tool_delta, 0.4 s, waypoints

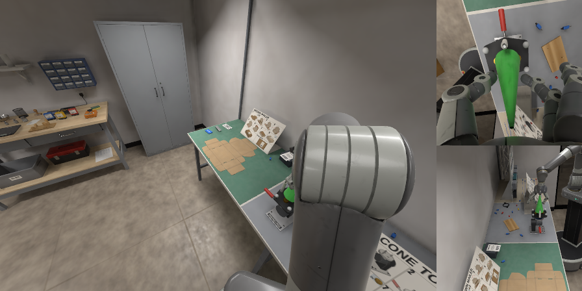R 379 563 429, 4 100 0, 94 -4 33, 46, tips 0 -36 175, 30 102 173, 0 33 178, -30 102 173. Base. Camera 904, 0 62 79, 100 0 0

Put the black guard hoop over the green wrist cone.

R453526492500494492522t500489500i500522485m500511500r500521485 B500500500
